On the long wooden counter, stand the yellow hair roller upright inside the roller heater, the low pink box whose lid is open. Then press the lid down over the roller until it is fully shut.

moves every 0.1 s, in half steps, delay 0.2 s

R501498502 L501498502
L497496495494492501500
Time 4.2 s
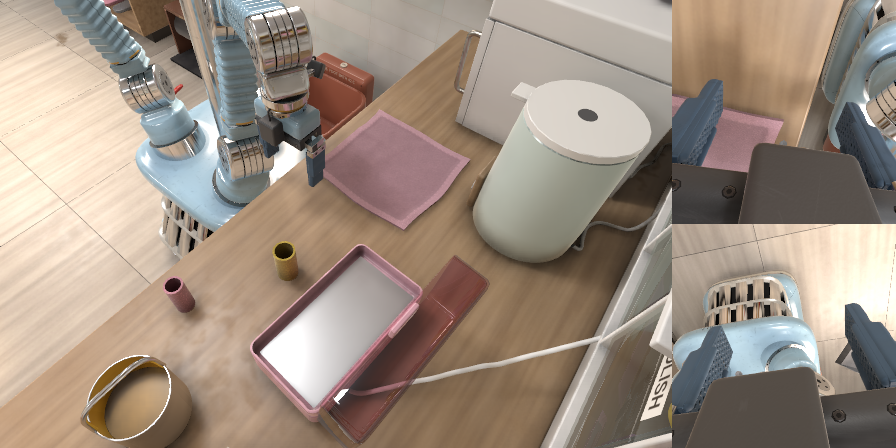C554 R309629428500600500423500563094e343599495 L483630374500600500423500564094e452597443

L493496483485482502496
L491496475478474501500
L491496473476472502500
R501496502 L491494473476472502500
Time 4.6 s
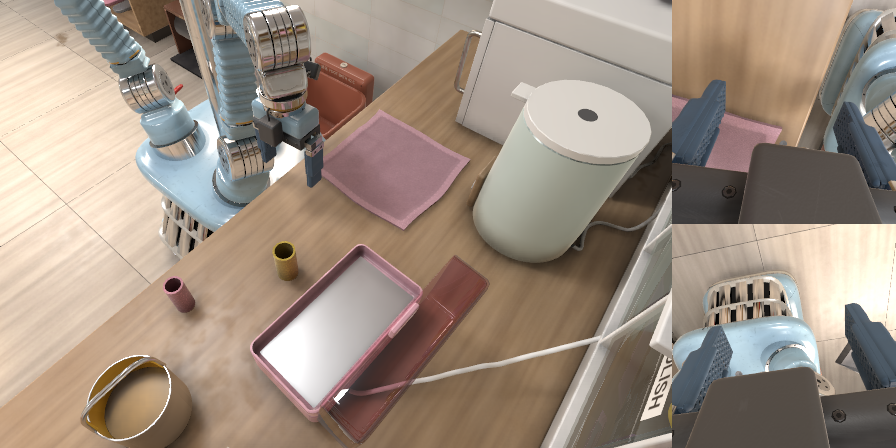C554 R309629428500600500423500563094e343599495 L482630371500600491416505554090e450597445

L491494473478474501495
L491494473476472502500
L491496473476472502500
L493496472476472502500
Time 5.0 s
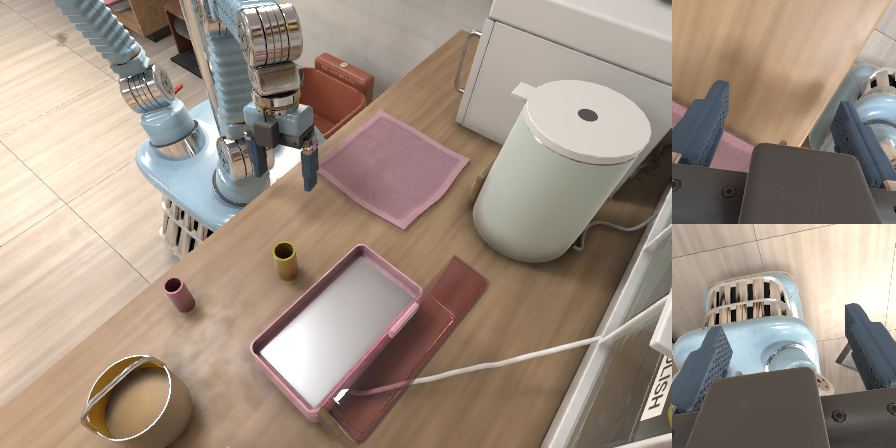C554 R309629428500600500423500563094e343599495 L480629364502597475407511535085e446597448

L493496472476472502496e469502511
L493496472477474504500e466504510
L495496471476474502500
L495496471476472502500
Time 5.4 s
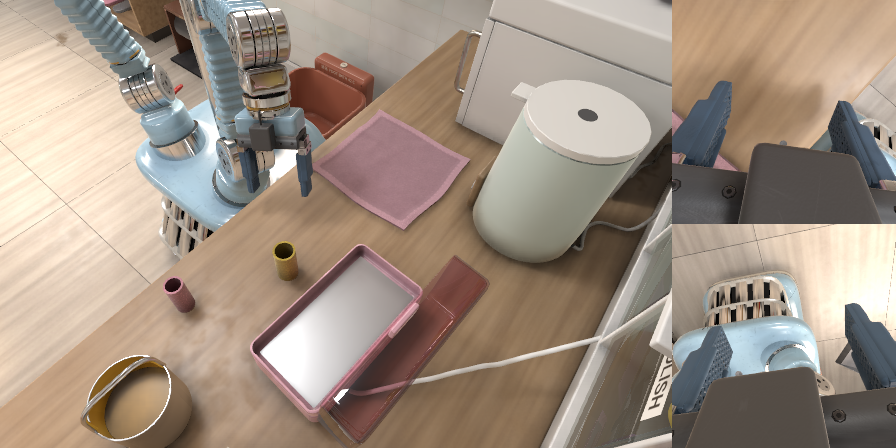C554 R309629428500600500423500563094e343599495 L478629358507591460402513514081e440598450

L495496471476472502496
L496496472476472502500
L496496472476472502497
L496496472478472501500
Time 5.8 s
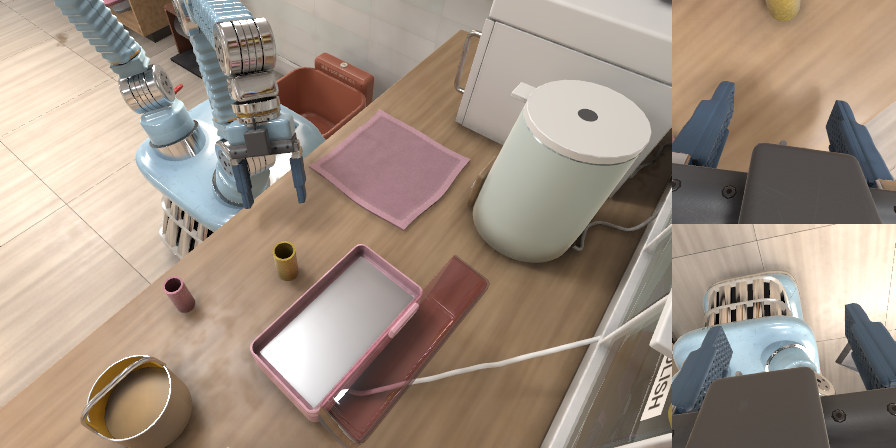C554 R309629429500600500423500563094e343600495 L477629352515584447401512491077e433599452

L497498470478472501500
L497498470476474502500
L498498471476474502496
L498496471476472502500
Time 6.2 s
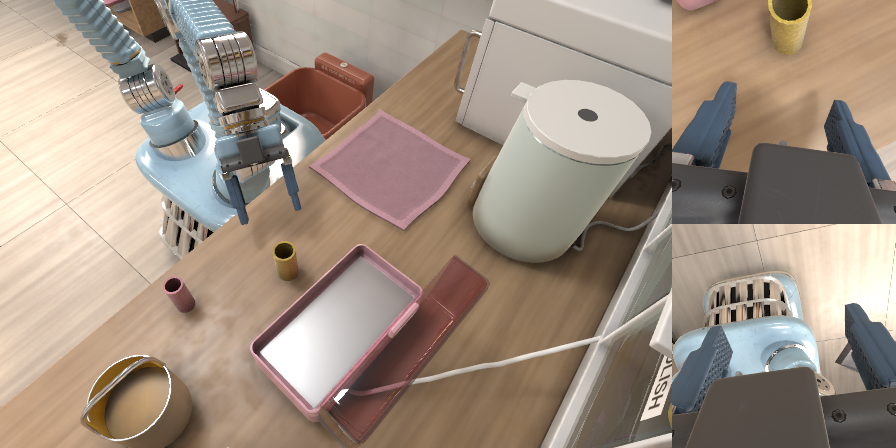C554 R309629428500600500423500563094e343600495 L476629345526574438405508470074e425600451

L498498471476472502500
L500498479482480501500
L501498490
hold
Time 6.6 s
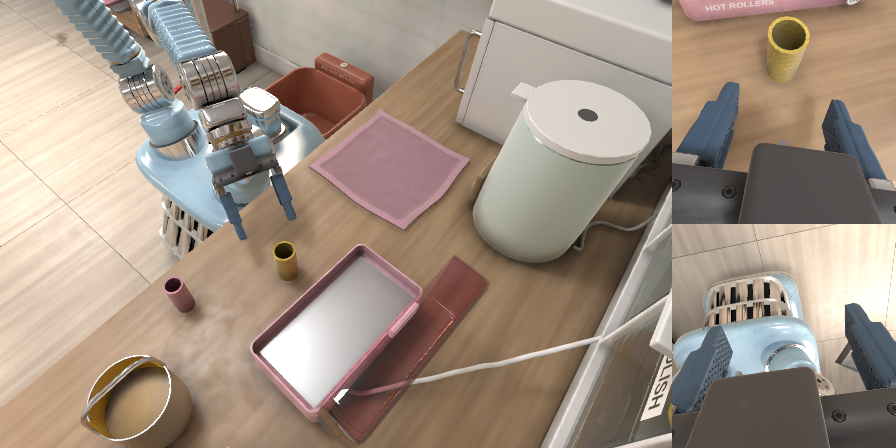C554 R309629428500600500423500563094e343600495 L475629339537565433412501452070e416602448

hold
hold
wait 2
L502494503
hold
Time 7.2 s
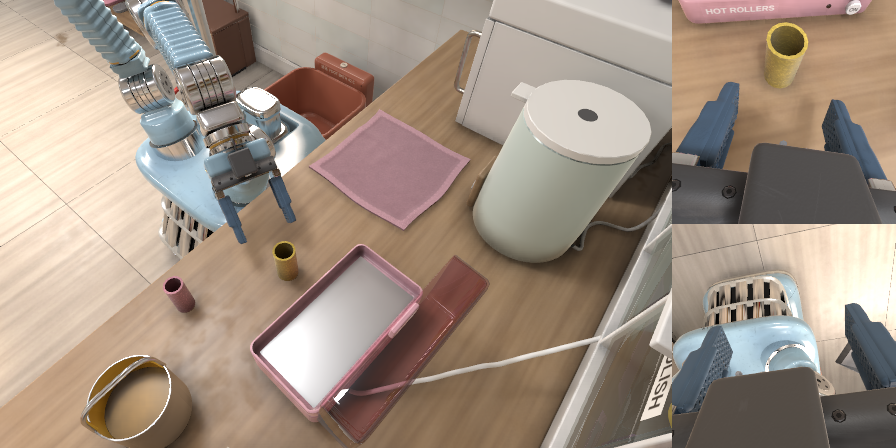C554 R309629429500600500423500563094e343600495 L475629339537564433413500451070e416602448

L501496502
hold
hold
L503500498500500500497
L518508476e509492472
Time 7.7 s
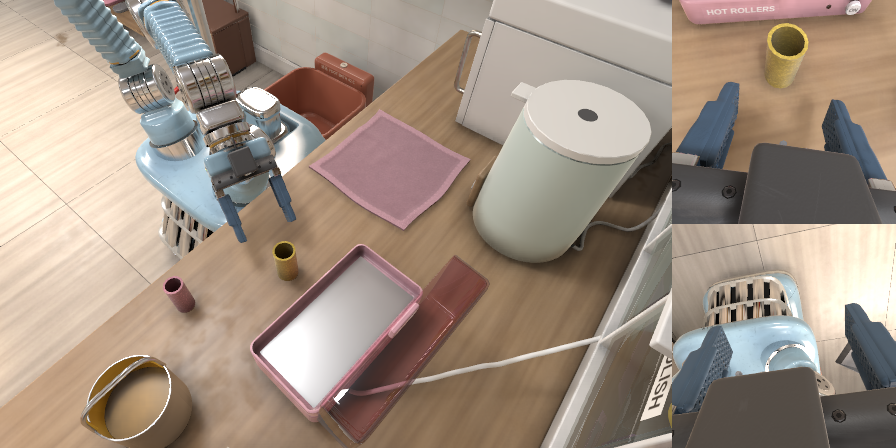C554 R309629429500600500423500563094e343600495 L475629339537564433413500451070e416602448

L532518452500500500497
L538520446
L532516452498500501497
L525510463
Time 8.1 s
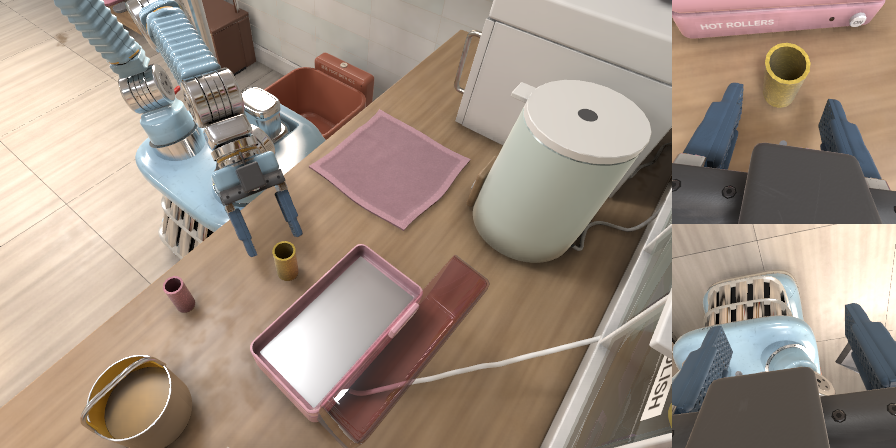C554 R309629428500600500423500563094e343599495 L481632331537564433413501451064e420600440

L518506471500500500497
L510502485
L504498495
hold
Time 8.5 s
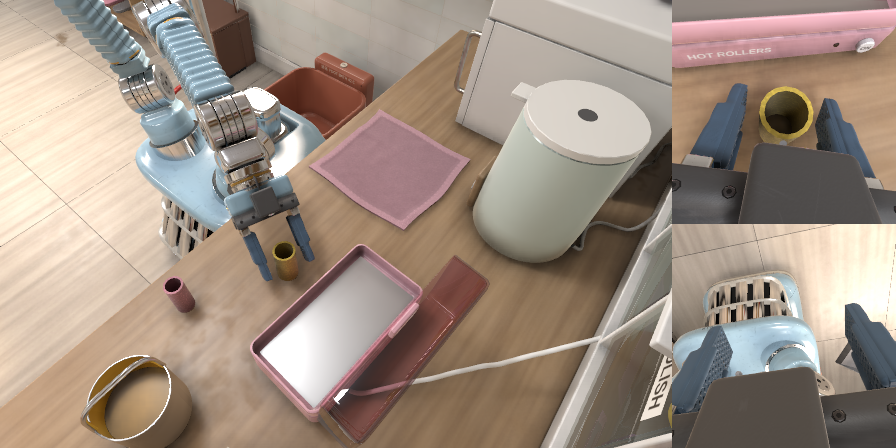C554 R309629428500600500423500563094e343599495 L485634325537565433413500451058e425598434

L501498502498500501497
hold
L501496502500500500497
L501496502
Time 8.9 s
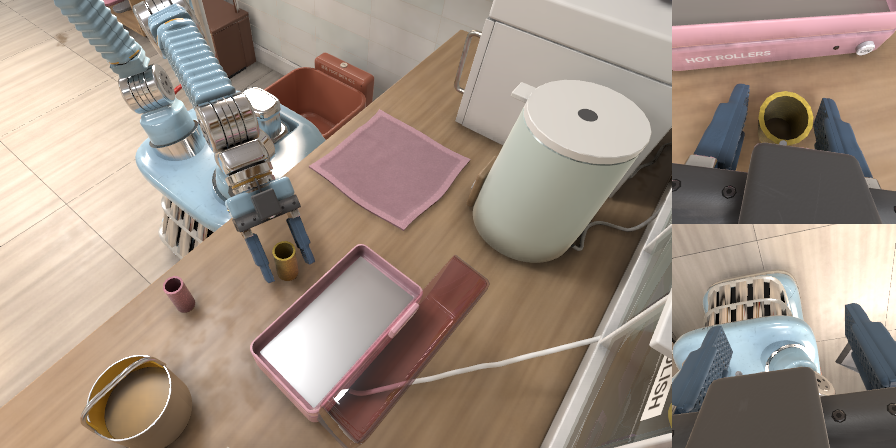C554 R309629428500600500423500563094e343599495 L485634325537564433413500451055e425598434

L501496502500500500497
L501498502
L501498502500500500497
hold
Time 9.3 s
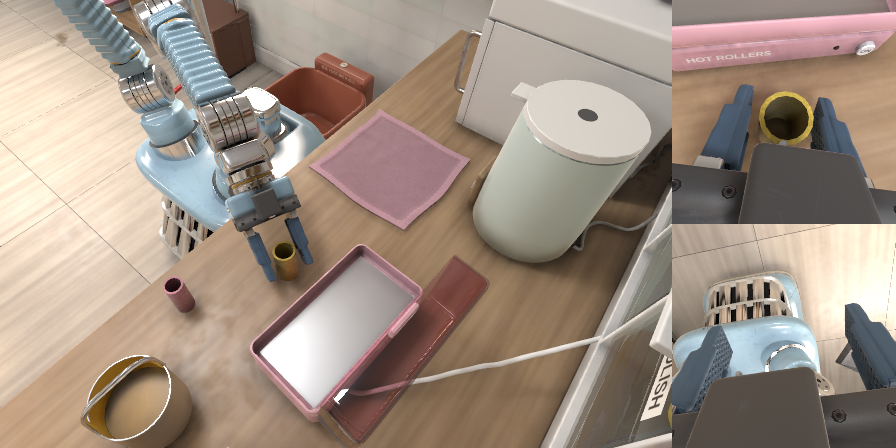C554 R309629428500600500423500563094e343599495 L485634325537564433413500451049e425598434

L501496502500500500497
hold
L501496502500500500497
hold
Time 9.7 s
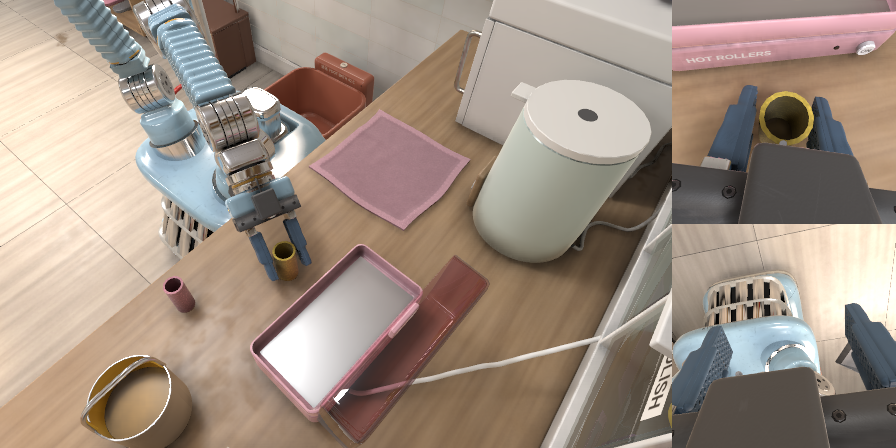C554 R309629428500600500423500563094e343599495 L485634325537564433413500451043e425598434

L501498502500500500497
hold
L501498502500500500497
hold
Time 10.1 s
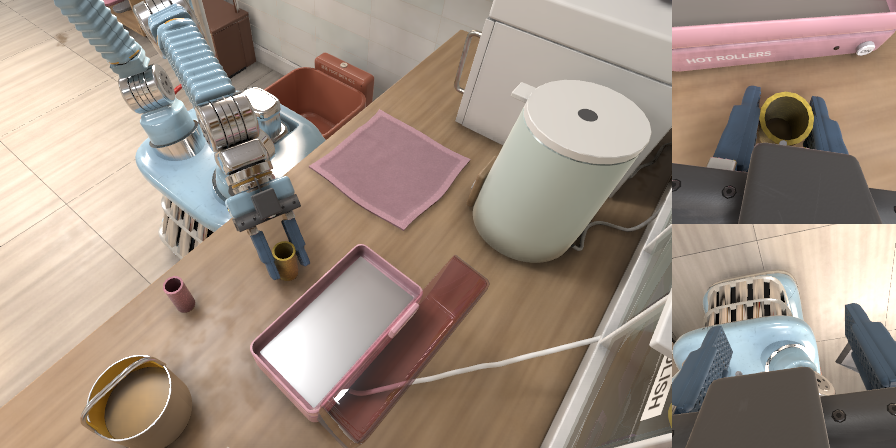C554 R309629428500600500423500563094e343599495 L485634325537564433413500451038e425598434

L501496502
L501482502
L500464500
L500446500
L501434502
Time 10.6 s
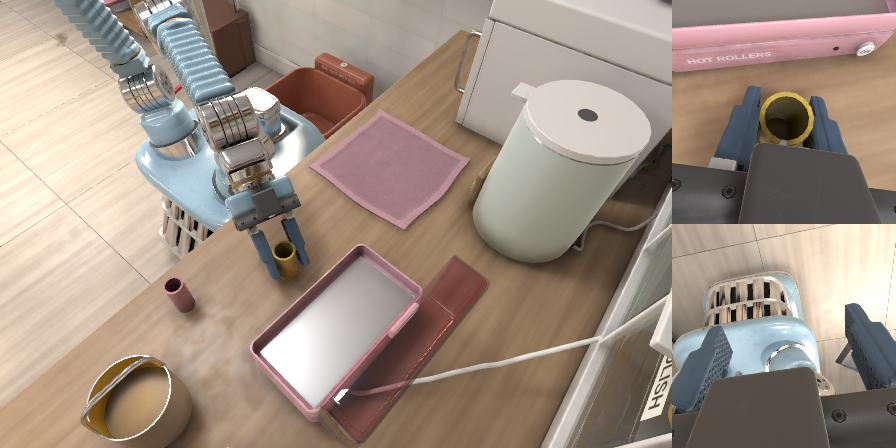C554 R309629428500600500423500563094e343599495 L485632325537565433413500451037e425598434

L501424502e500500488
L501422502
L501448502
L501478502
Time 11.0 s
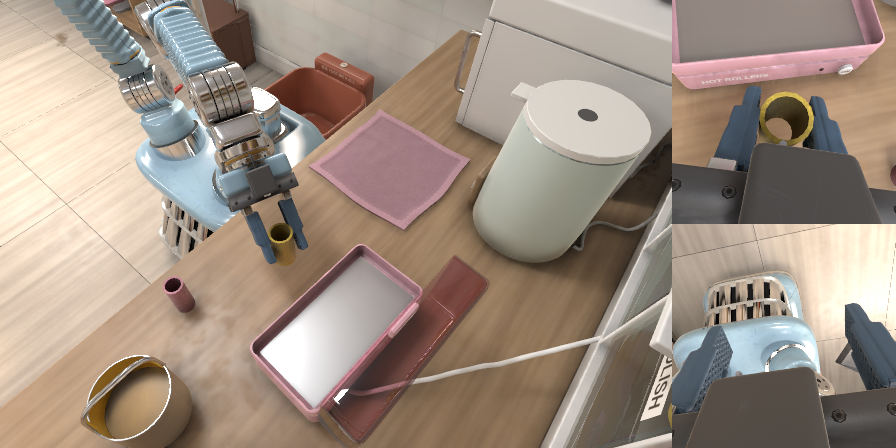C554 R309629428500600500423500563094e343599495 L485619325537565433413500451037e426598432

hold
hold
hold
L520490479498496501500
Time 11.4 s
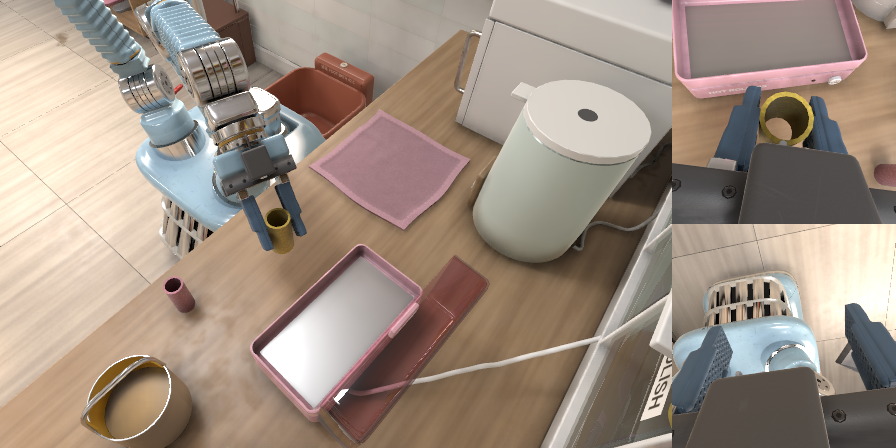C554 R309629428500600500423500563094e343599495 L485614325537565433413500451037e427598432

L539482455498492501500
L554482437500490500500
L558488432500488500500e563502429
L559500434499486498500e575506437
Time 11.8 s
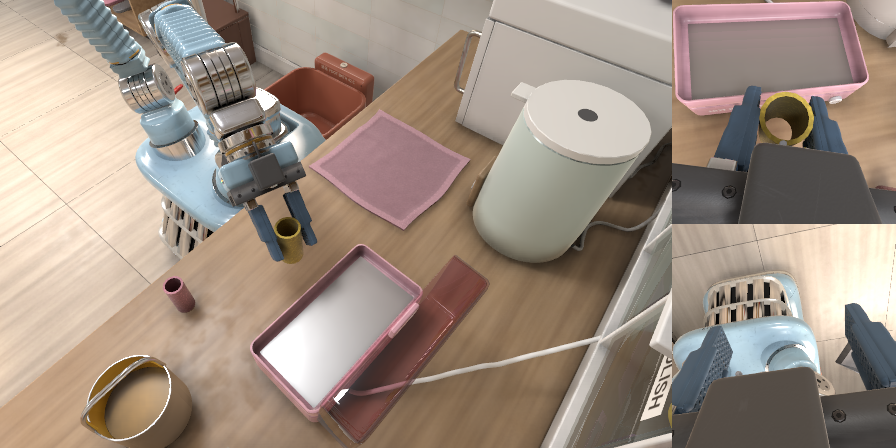C554 R309629428500600500423500563094e343599495 L491612316540565435415500447037e433598422

L554512442499484498500e574510449
L542524453497486499500e564510463
L530536467497488499500e549506481
L516542479e533504493
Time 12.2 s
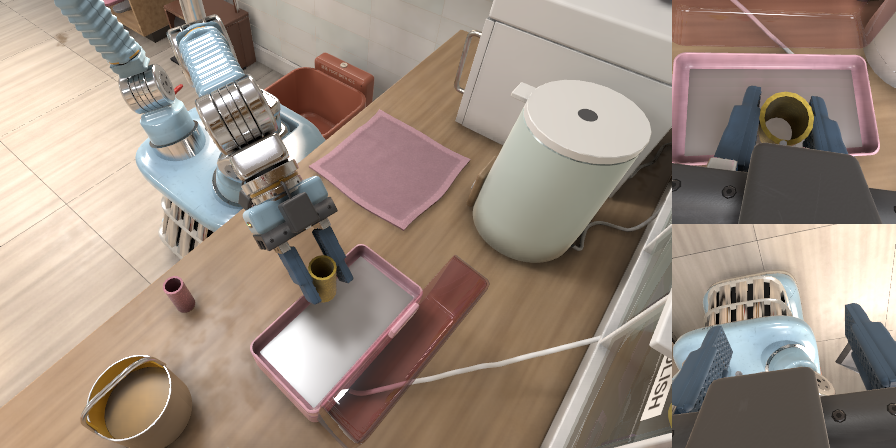C554 R309629428500600500423500563094e343600495 L502615304547565440421500438037e448599411

L508538491e520500503
R499498503 L502530496e510500506
L500522500e505498504
L499510503
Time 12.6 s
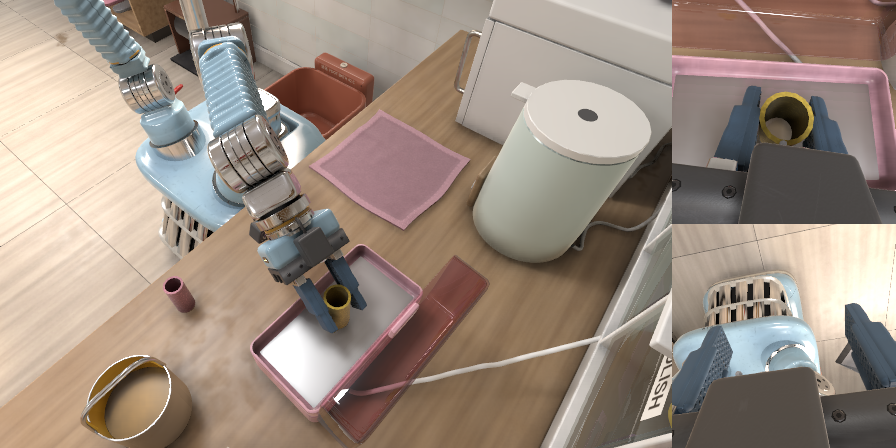C554 R309629428500600500423500563094e343599495 L505623301549564441423500436037e453600411

hold
L499504503501500502500
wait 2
L501498502500500500500
hold
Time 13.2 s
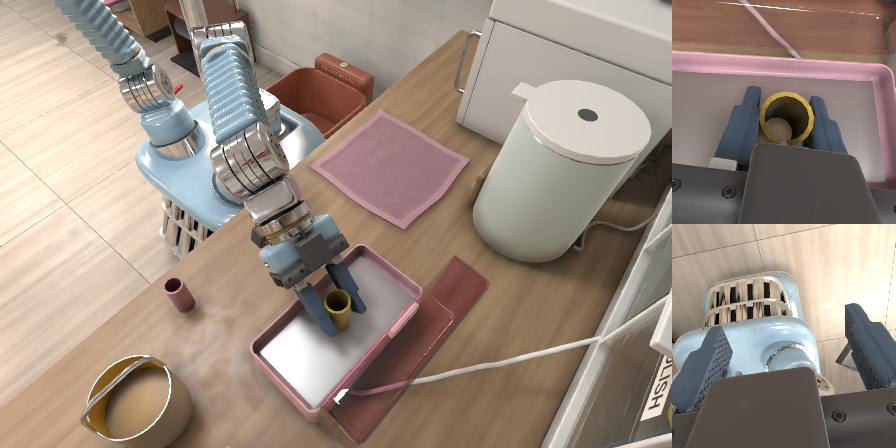C554 R309629429500600500423500563094e343599495 L505624301549564441423500436037e453600411

hold
hold
L501496502
hold
hold
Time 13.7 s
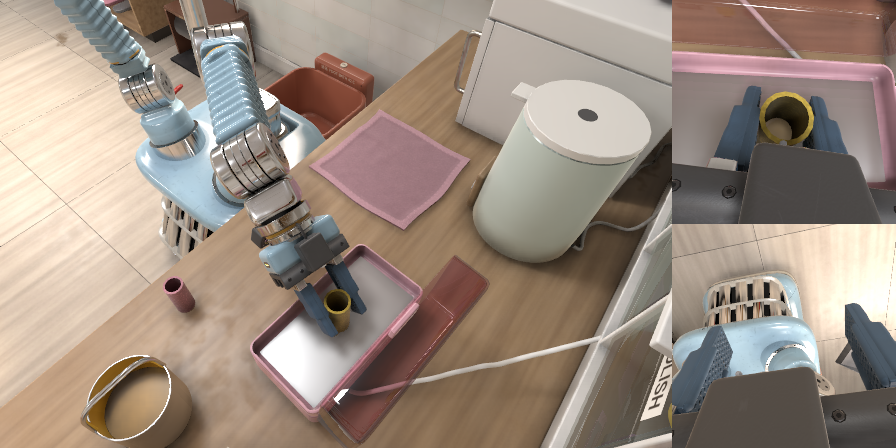C554 R309629428500600500423500563094e343599495 L505624301549564441423500436037e453600411

hold
L499496503500500500521
hold
hold
hold
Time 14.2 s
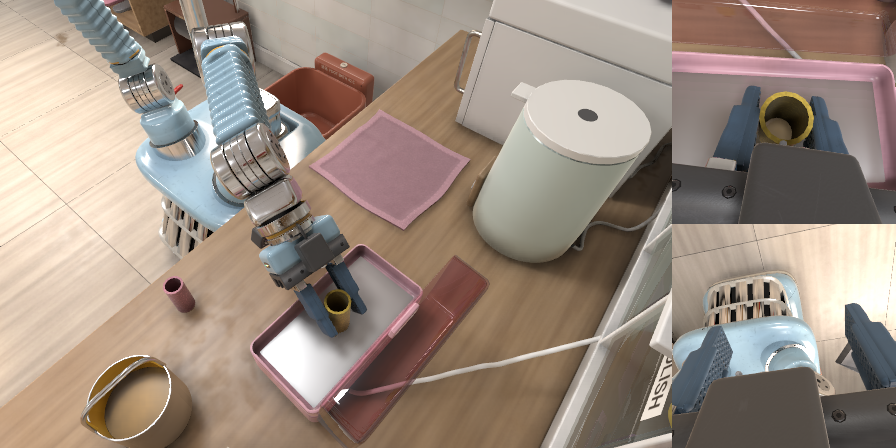C554 R309629428500600500423500563094e343599495 L505624301549564441423500436053e453600411

L499490503499500498500
L498468505495498496500e501498506
L497442506491496492500e504498511
L503416501483492487500e505498509
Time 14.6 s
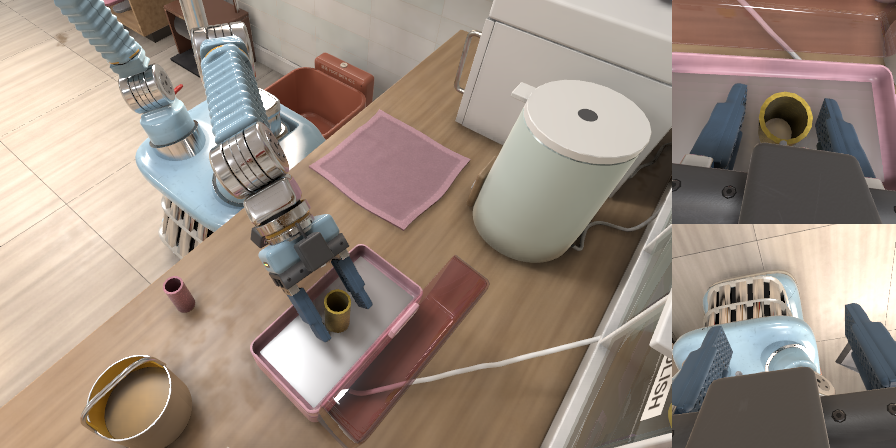C554 R309629428500600500423500563094e343599495 L505622301550563440423501436058e453600411

L512400493477490481500e509502500
L522396485476490477500e525506491
L526404481476490477500e537510484
L529420479475490475500e540512482
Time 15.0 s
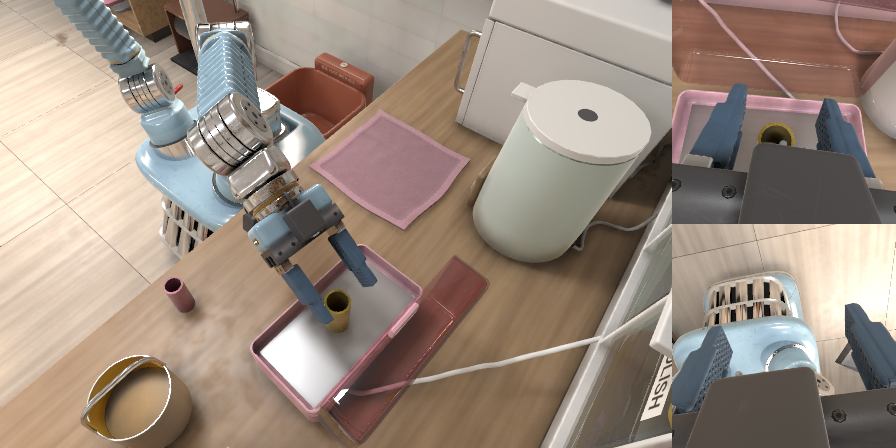C554 R309629428500600500423500563094e343599495 L507604299561547436427501431058e456600412

L528438480476490477500
L516464488485494486500
hold
hold
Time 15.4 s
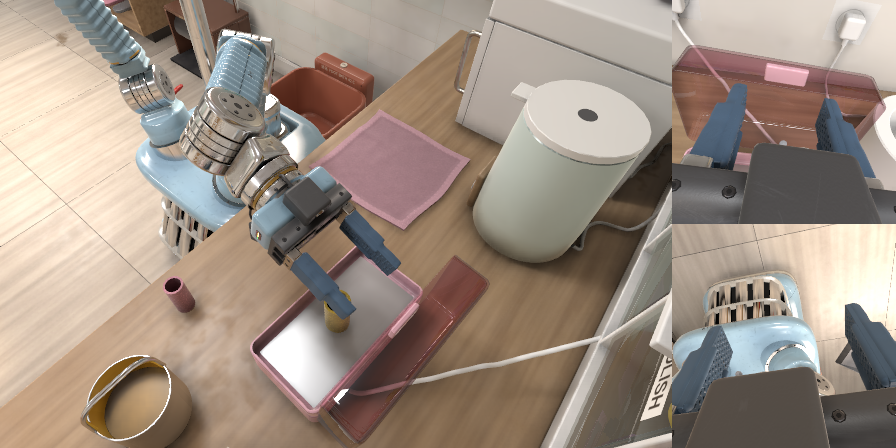C554 R309629428500600500423500563094e343600495 L512591295570529435432500427058e464602408

hold
L502498499
L515498487
L529498474e566532462
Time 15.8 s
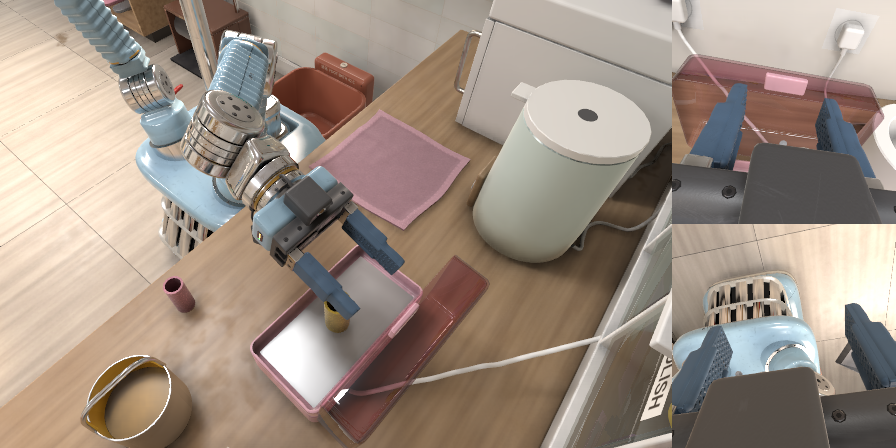C554 R309629428500600500423500563094e343600495 L512591295570528435432500427058e464603408

L536500470e559538455
L526498474499500498497e538534458
L523498480
L519496485
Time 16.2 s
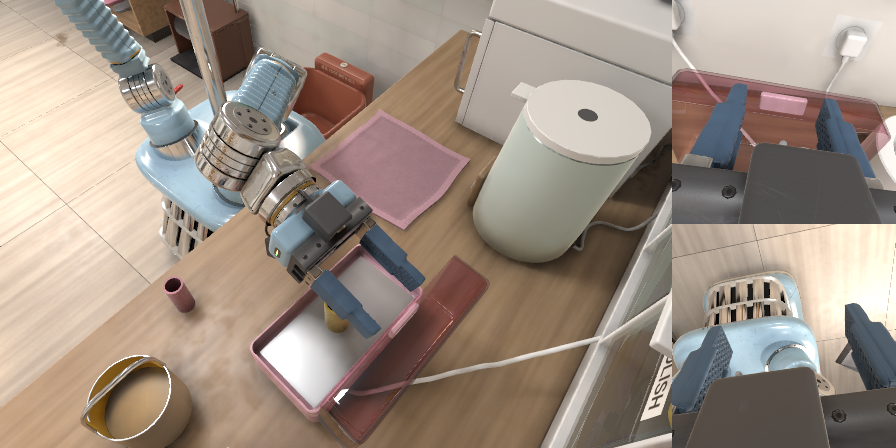C554 R309629428500600500423500563094e343599495 L518592289570528435432500427055e476609400

hold
hold
L499494503
L501496502498500501497
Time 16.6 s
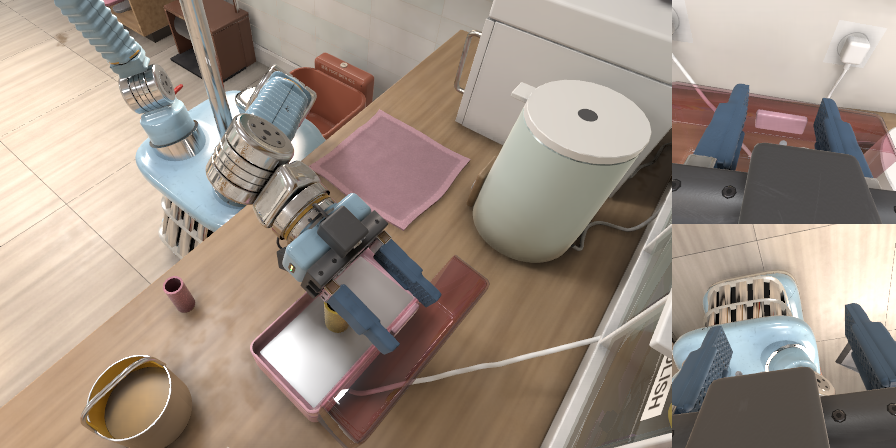C554 R309629428500600500423500563094e343599495 L520592287570528435432500427055e477612396

hold
L499496503500500500497
hold
L499496503500500500497
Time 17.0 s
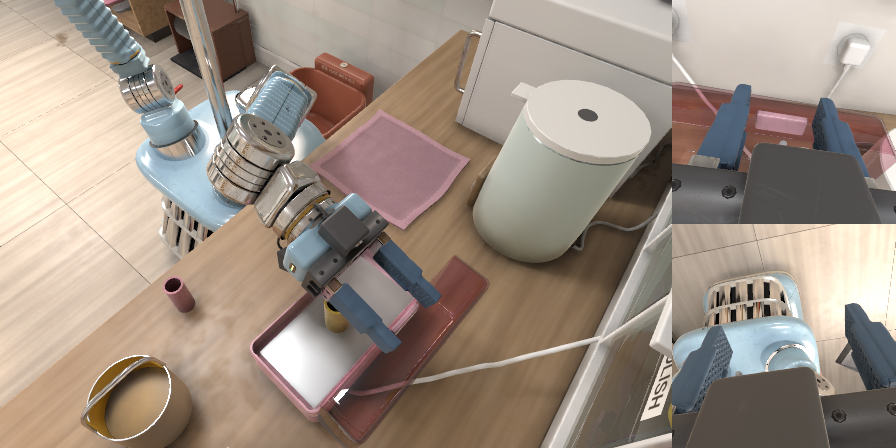C554 R309629428500600500423500563094e343599495 L520592287570528435432500427050e477612396

hold
L500496504500500500497
hold
L499496503500500500497
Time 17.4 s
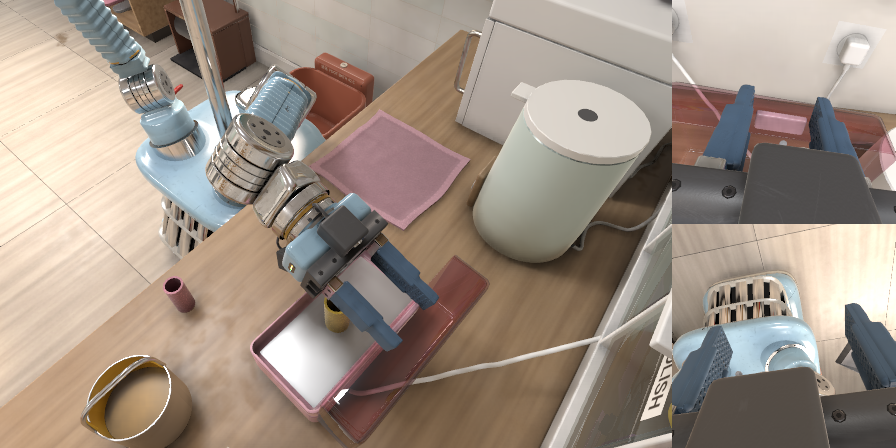C554 R309629428500600500423500563094e343599495 L520592287570528435432500427044e477612396

hold
L501496502500500500497
hold
L497494506500500500497
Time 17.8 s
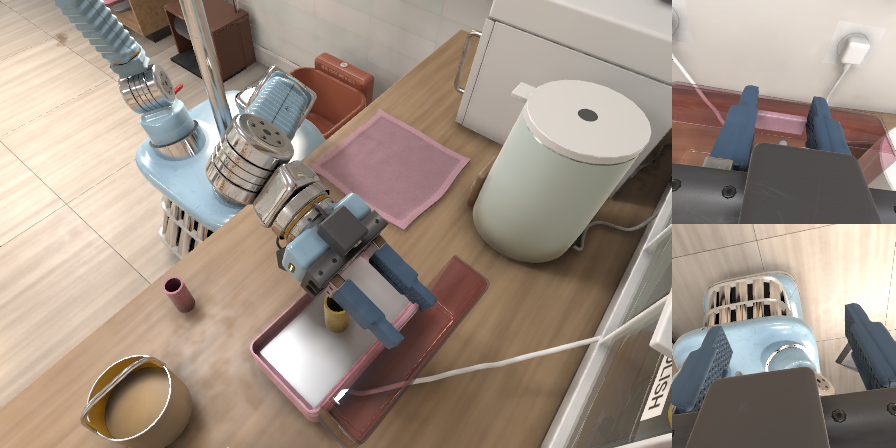C554 R309629428500600500423500563094e343599495 L520592287570528435432500427040e477612396

L481492520501500502500
L464492539503500505500
L449498552506500506500
L439506558508500507500
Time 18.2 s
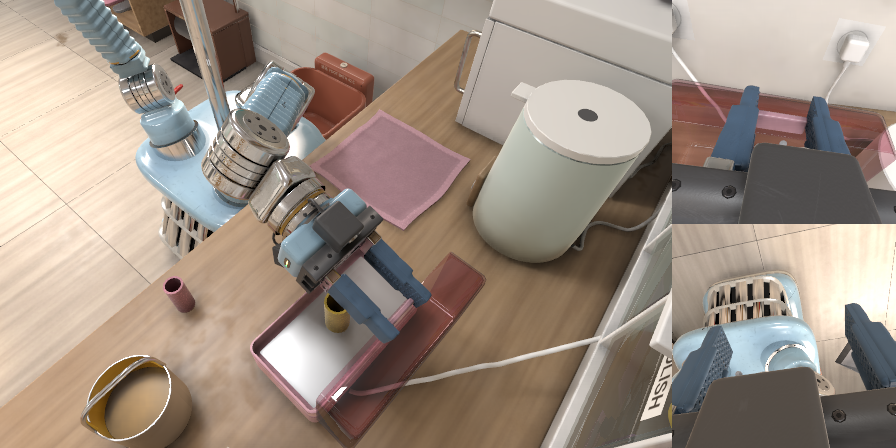C554 R309629428500600500423500563094e343599495 L517591290570530435432500427040e475609400

L436518557509500508500e387450564
L440528557508500509500e396464559
L444538555508500509500
L450544549508500509500
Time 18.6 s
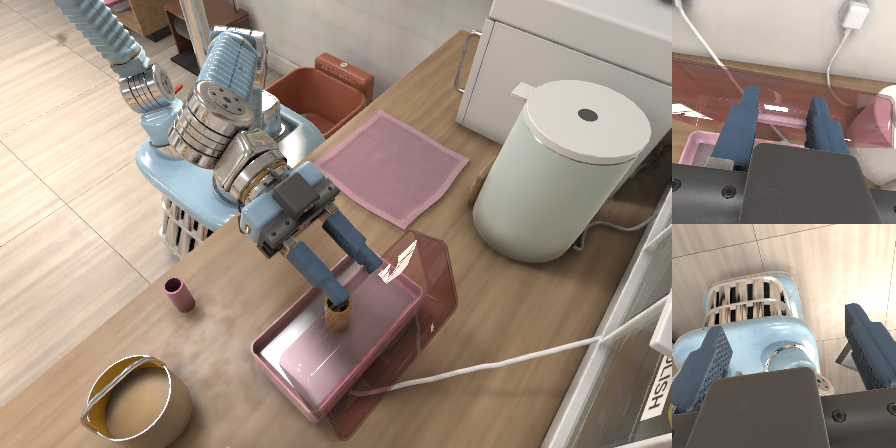C554 R309629429500600500423500563094e343599495 L505595301568536437432500427040e454599413

L459544542508500509500
L469542534507500508500
L475536525506500506500
L483528519505500504514
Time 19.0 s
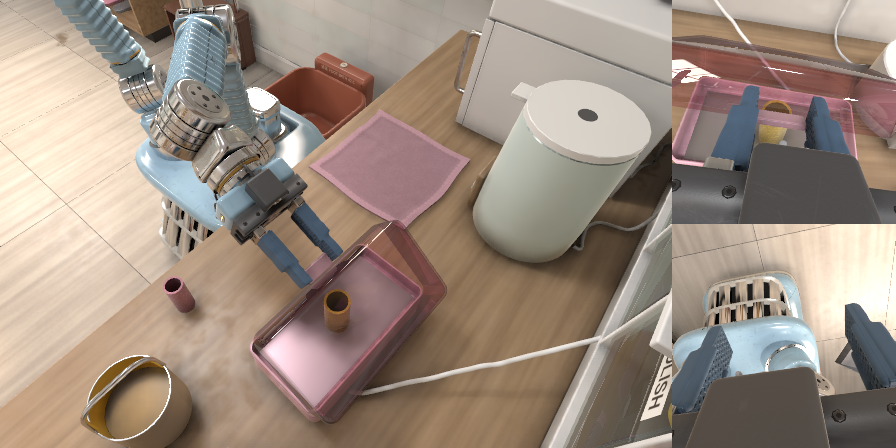C554 R309629428500600500423500563094e343599495 L496605309566543439432500427040e445597422

L491514512
hold
hold
L502494499
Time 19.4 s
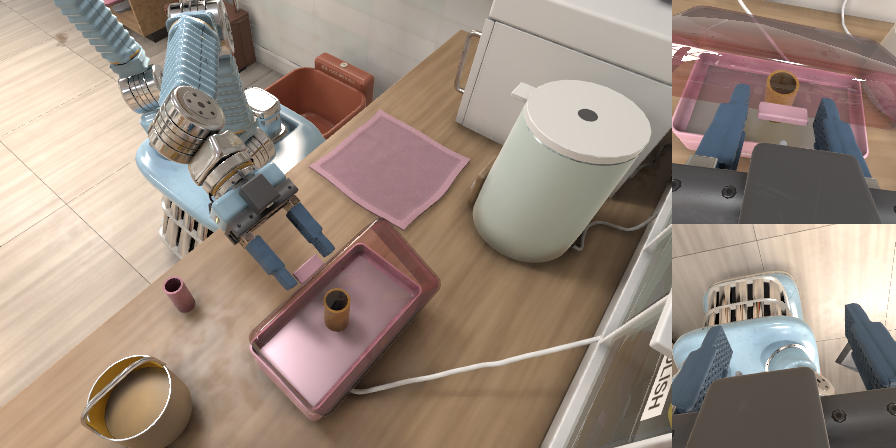C554 R309629429500600500423500563094e343599495 L494610312566545439432500427054e442597425

L503472498501500502500
L505448497502500503500
L509436492502500503500
L515438487504500502500
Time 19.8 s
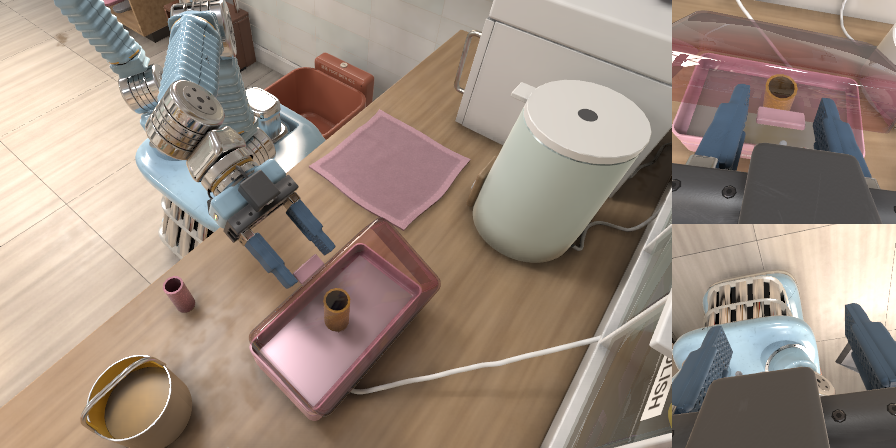C554 R309629429500600500423500563094e343599495 L494605311565546440432500427054e445597423

L525446479504500502500
L533460472505500504500
L538490469503500505500
L538518474503500505500
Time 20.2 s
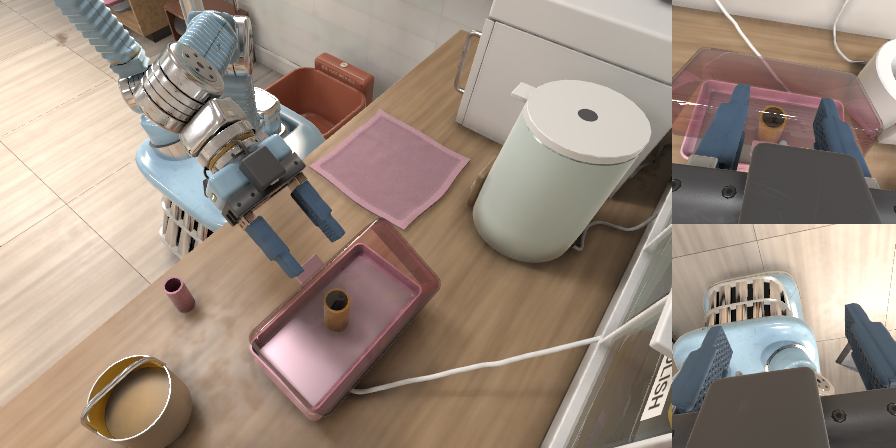C554 R309629429500600500423500563094e343599495 L498594306564550441432501427054e457600413

L511536491505500504500
L485546511505500504500
L474544524503500505500
L478542526504500507500
